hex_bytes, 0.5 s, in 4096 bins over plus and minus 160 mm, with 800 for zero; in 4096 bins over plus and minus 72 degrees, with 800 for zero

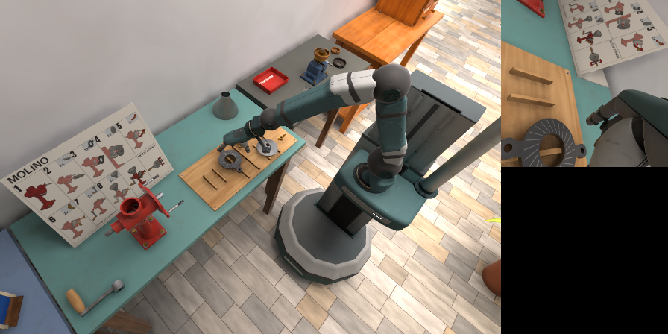R 10 868 652, -2 98 17, -100 -2 -3, 69, tips 15 -11 123, 15 103 125, 6 44 74. Base. Camera 944, 8 83 55, 100 -9 0

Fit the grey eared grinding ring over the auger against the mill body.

7F382081D7F27AD78D456800800800800800800800800800800800800
